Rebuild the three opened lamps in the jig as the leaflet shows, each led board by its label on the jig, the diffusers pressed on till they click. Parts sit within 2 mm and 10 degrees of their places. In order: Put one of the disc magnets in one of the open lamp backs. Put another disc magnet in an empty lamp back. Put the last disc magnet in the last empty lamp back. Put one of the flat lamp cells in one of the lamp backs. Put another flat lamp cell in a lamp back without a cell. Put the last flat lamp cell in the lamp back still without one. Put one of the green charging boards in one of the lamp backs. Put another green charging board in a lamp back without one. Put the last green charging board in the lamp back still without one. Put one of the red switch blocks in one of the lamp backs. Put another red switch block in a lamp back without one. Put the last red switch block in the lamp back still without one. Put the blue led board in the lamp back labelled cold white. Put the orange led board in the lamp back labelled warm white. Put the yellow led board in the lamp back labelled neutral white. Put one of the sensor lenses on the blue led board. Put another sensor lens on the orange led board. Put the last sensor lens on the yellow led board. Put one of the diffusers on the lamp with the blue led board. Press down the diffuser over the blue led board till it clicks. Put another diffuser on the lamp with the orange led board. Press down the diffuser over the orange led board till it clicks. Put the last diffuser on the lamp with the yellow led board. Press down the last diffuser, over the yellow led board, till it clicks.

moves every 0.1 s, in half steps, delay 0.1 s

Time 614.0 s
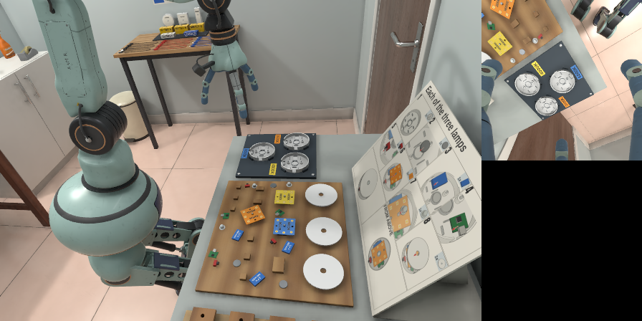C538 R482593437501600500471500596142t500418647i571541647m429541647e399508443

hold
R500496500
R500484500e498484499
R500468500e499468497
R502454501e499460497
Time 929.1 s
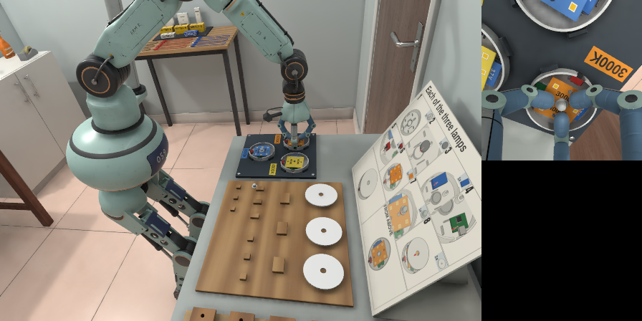C538 R524648460500600500522500598021t500481632i516509632m484509632e465523466

R500498500
R500494500m499501501
R500484500t500497500i502501500m498501500
R500474500t500498500
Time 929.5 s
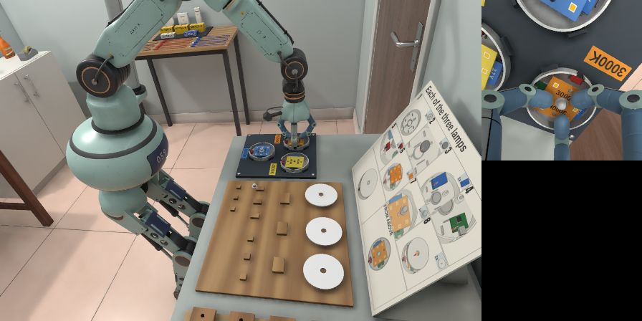C538 R524647460500600500522500598024t500480633i517510632m482511633e465523466

R500464500m499500500
R500456500
R500462500
R500482500
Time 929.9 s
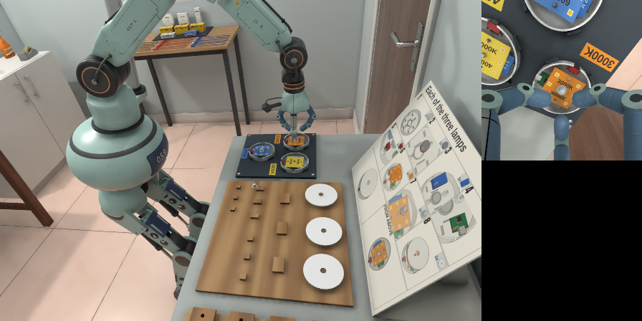C538 R524639460500600500522500598028t500478632i519511632m481511632e462518466

hold
hold
hold
R496478494t500505500i496498500m504498500
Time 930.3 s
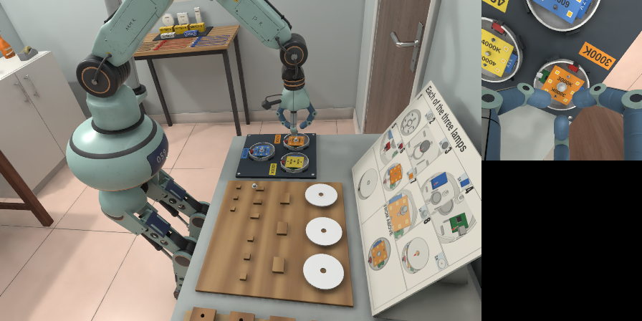C538 R524638460500600500522500598028t500478632i519511632m481511633e461517466

R487458482500502500500
R464464454500506500500t500502499i497498498m503498498
R442484427500508500500t500508495i489494492m511494492
R433498412499508502500t500502499i496497498m505498498
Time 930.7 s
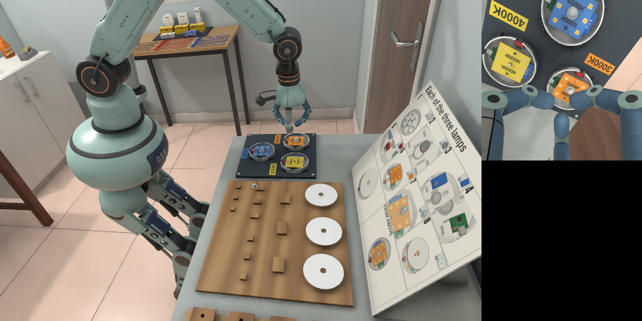C538 R518631453500600500525500597019t500482632i515509631m485509631e456512464

R432504410499508502500t500506497i491495495m509495495
R430506409500508500500t500496503i505503505m495503505
R429506406500508500500
R429508406499508502500t500496503
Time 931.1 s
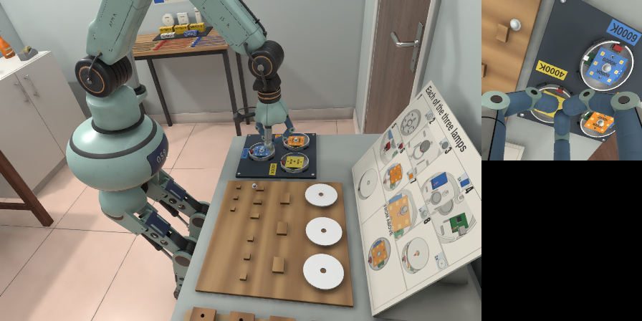C538 R503632433500600500531500595009t500486631i510506630m490506630e449507456

R433514412497508501500
R448534435497506501500
R466552459499504502500
R486554480
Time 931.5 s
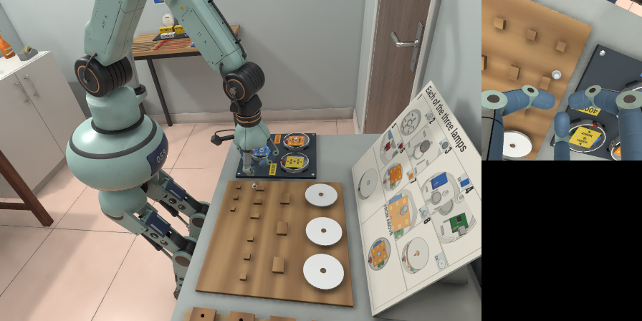C538 R490638416500600500536500593018t500483633i515509633m485509633e445507447

R496546494
R500526500
hold
hold
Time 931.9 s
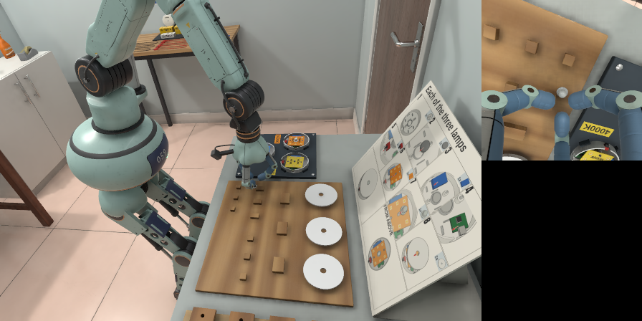C538 R489645414499600500536500593018t500483633i515509633m485509633e449512443

R499500502
R497502501499502497500
R496502500
R496504500501500498500
R497510501
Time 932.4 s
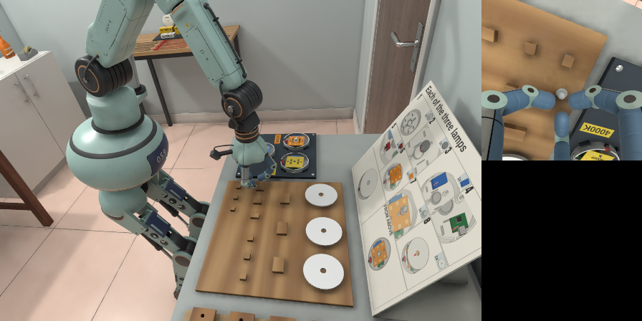C538 R488646415500600499537501593018t500483633i515509633m485509633e449512443

R500512500
R500512500
R500512500
R500510500
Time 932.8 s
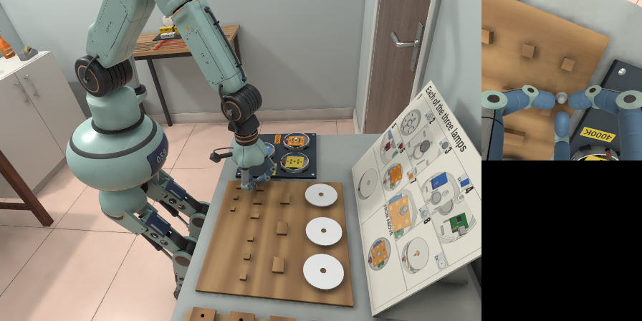C538 R488648415501600500537500593018t500483633i515509633m485509633e449513442

R500508500
R500508500
R500506500
R500506500
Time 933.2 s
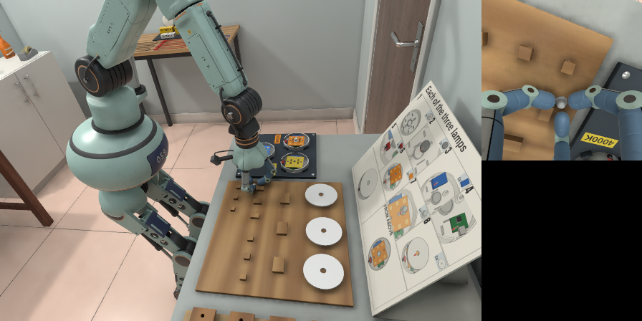C538 R488650415501600500537500593018t500483633i515509633m485509633e451514441

R500506500
R500506500
hold
R500500500
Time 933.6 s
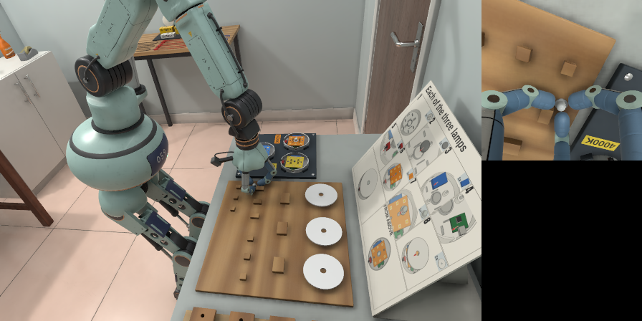C538 R488651415501600500537500593018t500483633i515509633m485509633e451515441

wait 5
Rt500504500i497498500m503498500
Rt500505500i496497500m504497500
R500502500t500505500i496497500m504497500
Rt500505500i495497500m505497500
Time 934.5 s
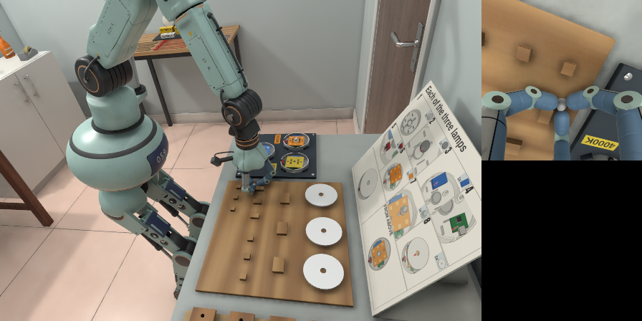C538 R488651415501600500537500593012t500487633i512507633m488507633e451515441

Rt500504500i495498500m505498500
Rt500500499i498499499m502499499
Rt500502497i495498496m505497496
Rt500504496i494497494m506497494
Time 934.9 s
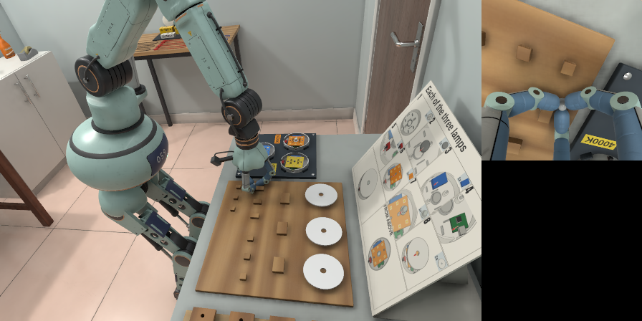C538 R488651415501600500537500593009t500488633i511506634m489506634e451515441

R500502500t500504497i494497495m506497495
hold
R500500500i494497496m506497496
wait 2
R500496500
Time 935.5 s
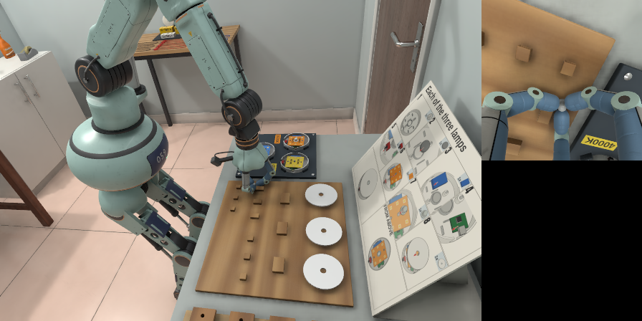C538 R488651415501600500537500593009t500488633i511506633m489506633e451515441

R500492500
R500486500
R500478500
R500462500
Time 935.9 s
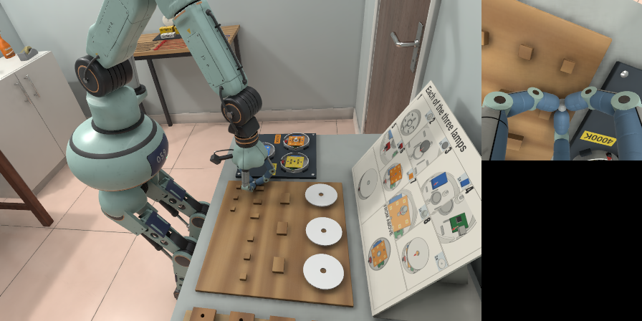C538 R488649415501600500537500593009t500488633i511506633m489506633e450514442

R504448501500498500500
R521438512500494500500
R542438525501492503500
R568460541501492503500
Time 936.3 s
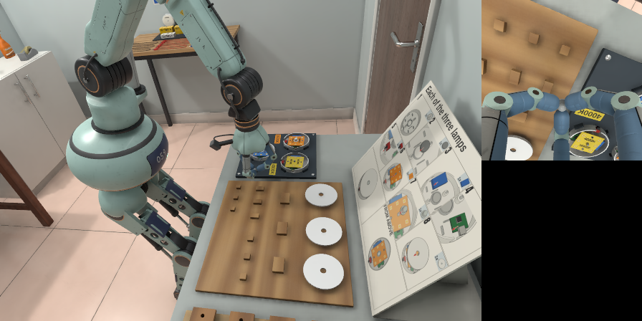C538 R491637417501600500534500594009t500488633i511506633m489506633e445508445

R589486553500492500500
R598500559500492500500
R594506557500490500500
R571524544500492500500
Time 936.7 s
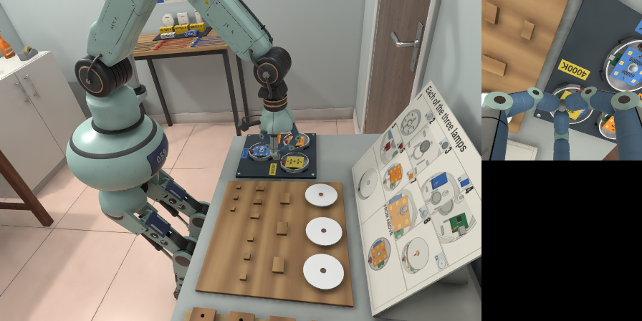C538 R510633428500600500528501596009t500488633i511506633m489506633e451511451

R545542528500494500500
R521548512
R505542504
R500524500
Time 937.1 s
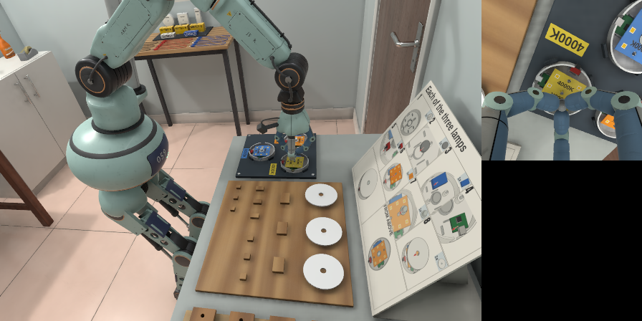C538 R519642433499600499524501597009t500488633i511506633m489506633e460519454

R498508499501500498500
hold
hold
R500502500
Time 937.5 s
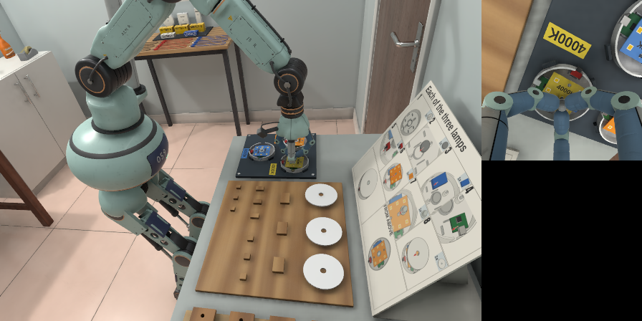C538 R519644433500600500524500597009t500488633i511506633m489506633e461521453

R500506500
R500508500
R500510500
R500510500
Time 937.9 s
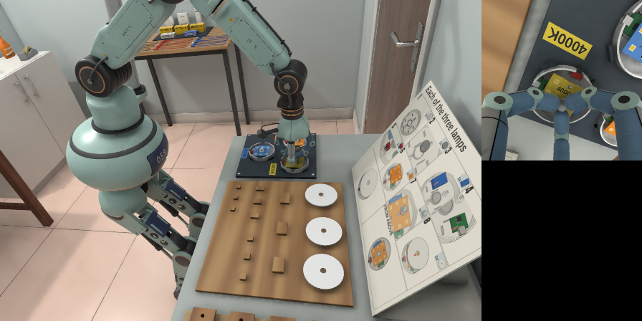C538 R519645433500600500524500597009t500488633i511506633m489506633e461521453

R500508500
R500506500
hold
hold
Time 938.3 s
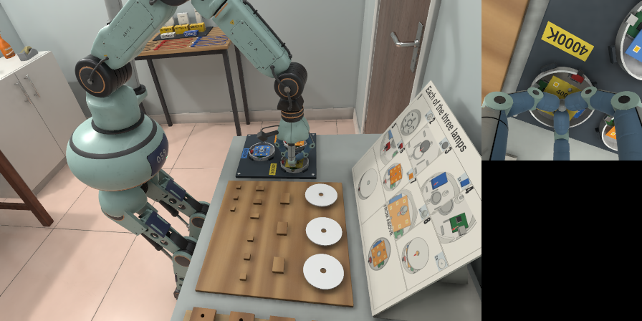C538 R519647433500600500524500597009t500488633i511506633m489506633e462522453

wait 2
R500502500
R500504500
R500506500
R500506500
R500504500
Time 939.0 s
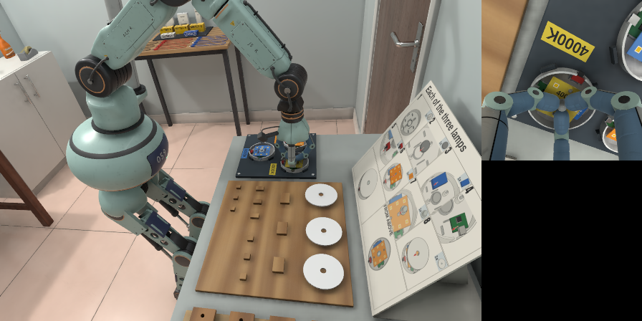C538 R519648433500600500524500597009t500488633i511506633m489506633e462523453

R500502500
hold
R500502500
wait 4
R500500500
hold
hold
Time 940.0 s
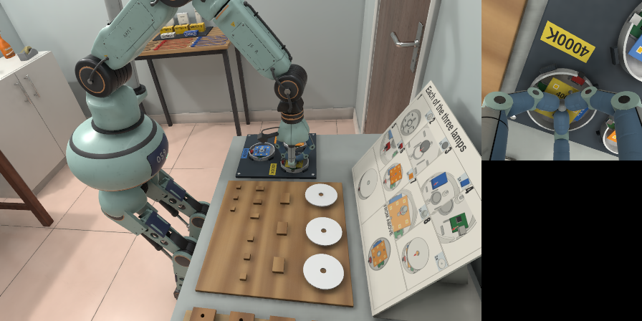C538 R519648433500600500524500597009t500488633i511506633m489506633e462523453

Rt500502499i497498498m503499498
Rt500501500i499500500m501500500
Rt500498500i502501500m498501500
Rt500495500i504502500m496502500
Rt500494500i505503500m495503500
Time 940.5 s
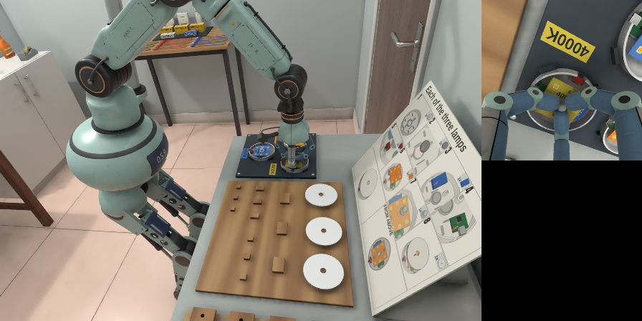C538 R519648433500600500524500597011t500487633i512507633m488507633e462523453

hold
Ri502501500
hold
R500498500
R500494500
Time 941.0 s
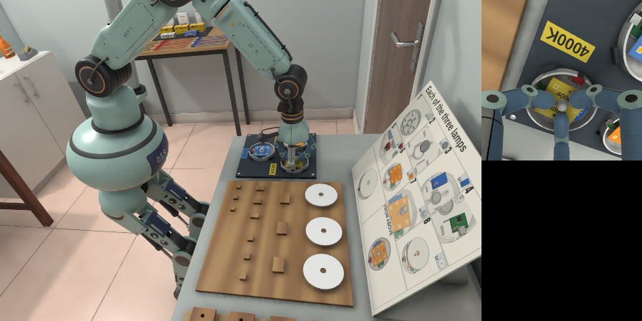C538 R519648433500600500524500597020t500482633i516509633m484509633e462523453

R500484500t500496500i503502500m497502500
R500474500
R500464500
R500456500
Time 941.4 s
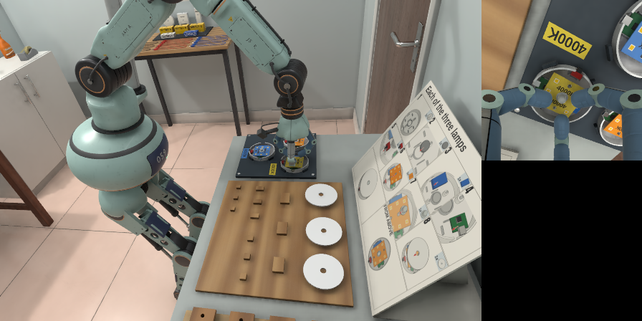C538 R519644434500600500524500597026t500479633i518510633m481511633e461521453

R500462500
R500482500
hold
hold
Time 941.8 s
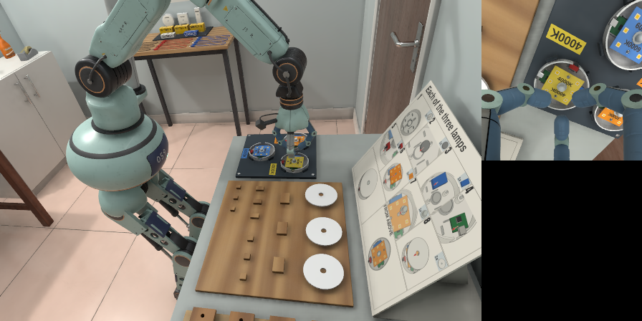C538 R519638434500600500524500597028t500478633i519511633m481511633e458517454

R500494500
R500488500
R500490500
hold
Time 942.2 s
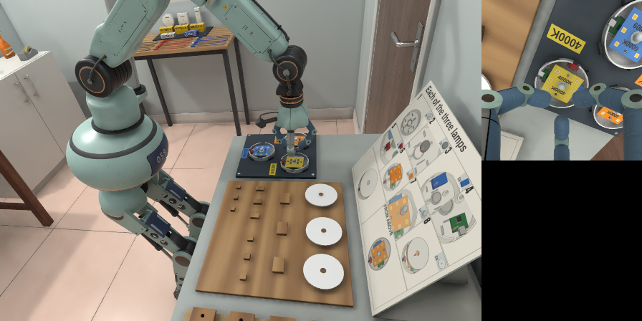C538 R519636434500600500524500597028t500478633i519511633m481511633e458516454

hold
hold
Rt500497502i502502502m498501502
Rt500485511i513508511m487508511
Rt500467515i532519516m468518516
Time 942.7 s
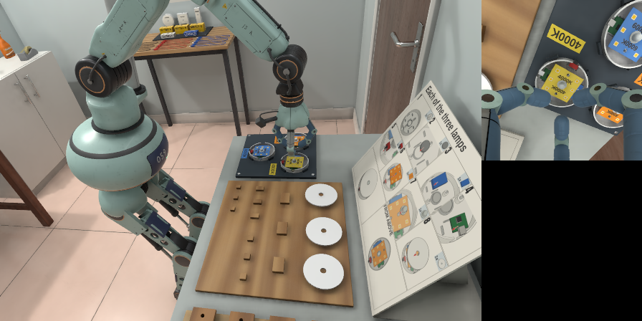C538 R519636434500600500524500597031t500476634i520512634m480512634e457516454

Rt500451512i544526512m456526512
Rt500457503i539522503m461522503
Rt500472498
hold
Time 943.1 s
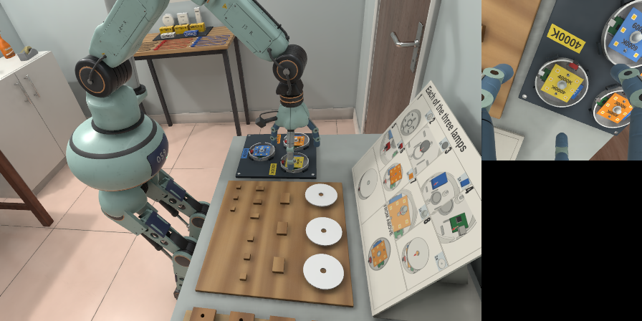C538 R519636434500600500524500597135t500425648i566538649m434538649e457516454

Rm497502499
hold
Rt500513500i490495500m510495500
R500498500
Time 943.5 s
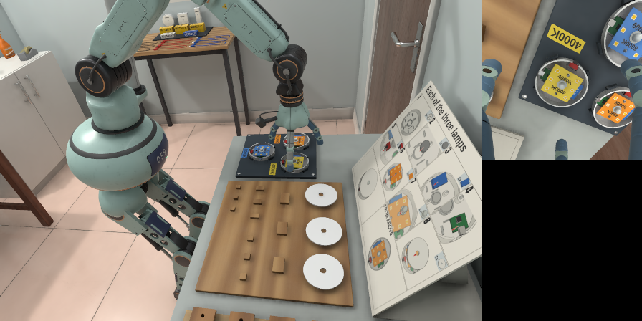C538 R519636434500600500524500597142t500418647i570540647m429541647e457516454

R500496500t500511499i491495499m509495499
Rt500507499i492495499m508495499
Rt500505500i491495500m509495500
Rt500505500i491494500m510494500
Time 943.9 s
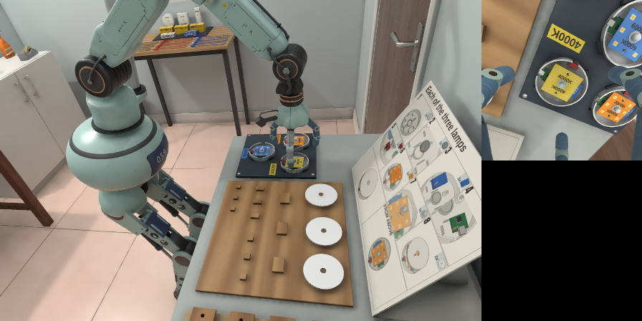C538 R519635434500600500524500597116t500434646i557533647m443533647e457516454

Rt500505500i491495500m509495500
Rt500507500i497498500m504498500
Rt500508500i497498500m503498500
Rt500501501i494496500m506496500
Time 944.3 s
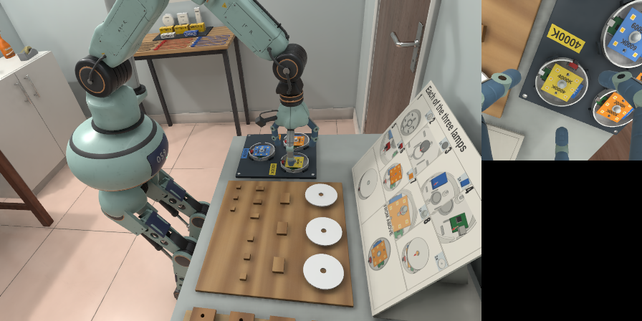C538 R519635434500600500524500597098t500441647i549528647m452528647e457516454

R502490494t500499500i498499500m501499500
R506468485500496500500t500502500
R513462460500492500500t500510499i489494499m511494499
R526478422502486501500t500522498i474485495m526485495
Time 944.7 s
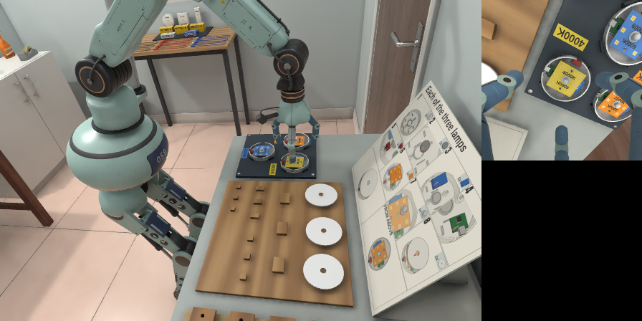C538 R520631431500600500522500598092t500444647i546526647m454526647e456515454

R536498394502482501500t500501500i503502500m498501500
R540510383500482500500t500493501
R536520388498482499500t500489501
R530534404498484499500t500496500
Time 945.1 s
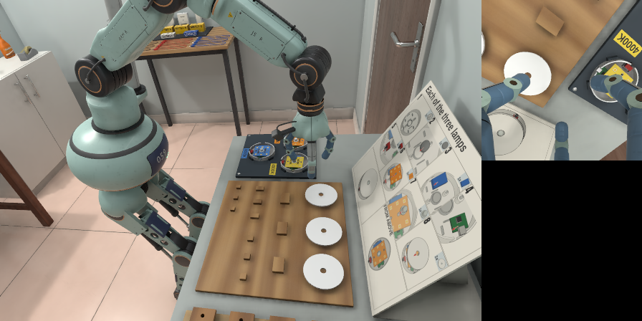C538 R528631408499600501509500600084t500448647i543525647m458524647e460524444

R523544434498488499500
R513552466
R503542493m499501500
R499520502
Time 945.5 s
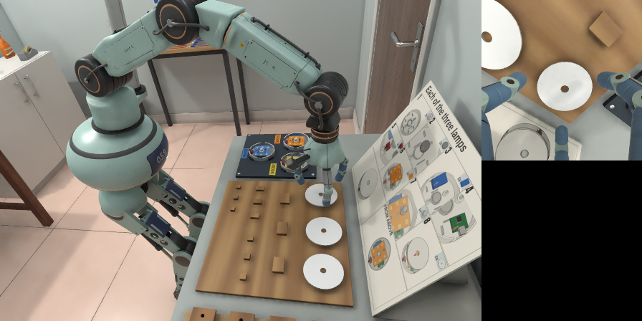C538 R532640396499600500502500600091t500446647i547527647m454526647e465539435

hold
hold
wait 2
R500502506501500498500
R499504508
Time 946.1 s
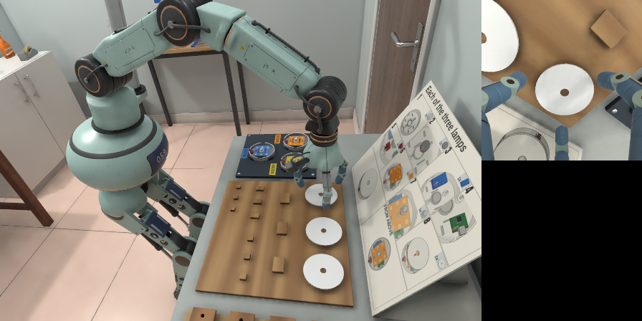C538 R532641396500600500502500600092t500446647i547527647m453527647e465540435

R499508504
R500510500
R500512500
R500512500
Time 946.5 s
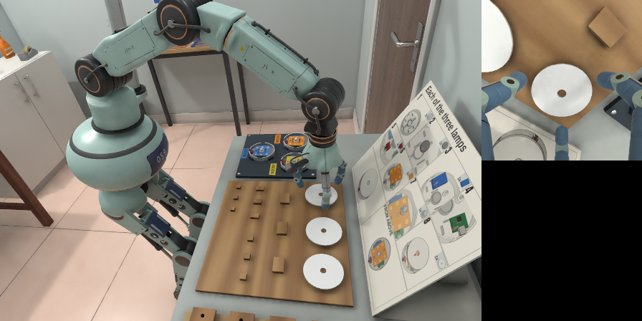C538 R532643397500600500502500600092t500446647i547527647m453527647e465540435

R500512500
R500510500
R500508500
R500508500
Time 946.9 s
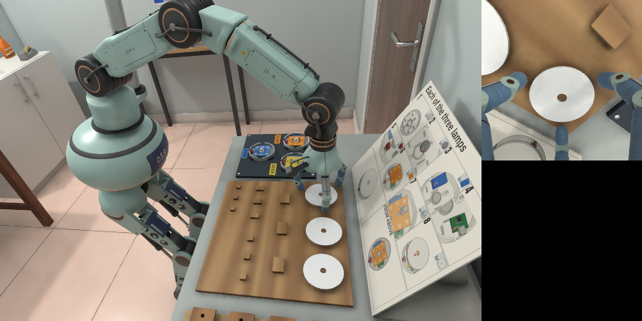C538 R532646397500600500502500600092t500446647i547527647m453527647e466541435

R500506500
R500506500
R500506500
R500506500
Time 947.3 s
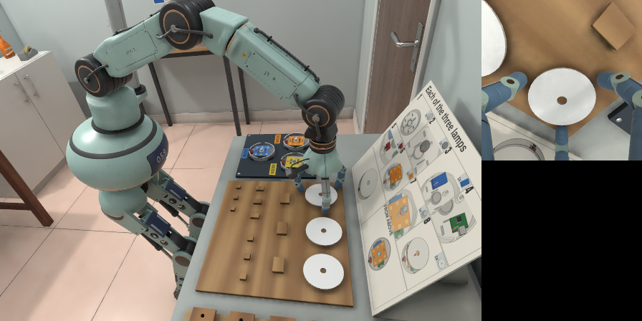C538 R532647397500600500502500600092t500446647i547527647m453527647e466542435

hold
R500500500
hold
hold
hold
